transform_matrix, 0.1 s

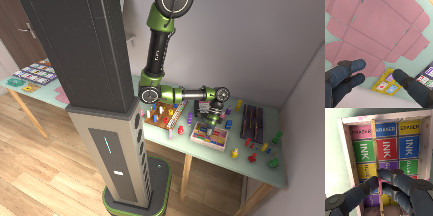R 88 -442 56, 2 -1 -100, 98 -22 2, 0, tips 0 -6 144, 12 7 146, -12 7 146. L 378 429 280, 17 22 -96, -28 94 17, 39, tips 0 29 145, 12 -27 146, -12 -27 146. Base. Camera -550 -319 792, 72 16 -67, 20 -98 -1
right matrix: 0.221 0.975 0.020 0.088 0.975 -0.221 -0.014 -0.442 -0.009 0.023 -1.000 0.056; gripper: 0.000; thumb: 0.000 -0.006 0.144; index: 0.012 0.007 0.146; middle: -0.012 0.007 0.146
left matrix: -0.945 -0.281 0.171 0.378 -0.240 0.944 0.225 0.429 -0.224 0.172 -0.959 0.280; gripper: 0.039; thumb: 0.000 0.029 0.145; index: 0.012 -0.027 0.146; middle: -0.012 -0.027 0.146
base: 0.000 0.000 0.000

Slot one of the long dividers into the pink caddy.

right matrix: 0.221 0.974 0.050 0.086 0.975 -0.220 -0.021 -0.441 -0.009 0.053 -0.999 0.053; thumb: 0.000 0.021 0.127; index: 0.012 -0.018 0.132; middle: -0.012 -0.019 0.131
left matrix: -0.945 -0.281 0.170 0.378 -0.240 0.944 0.226 0.428 -0.224 0.172 -0.959 0.280; index: 0.012 -0.028 0.146; middle: -0.012 -0.028 0.146
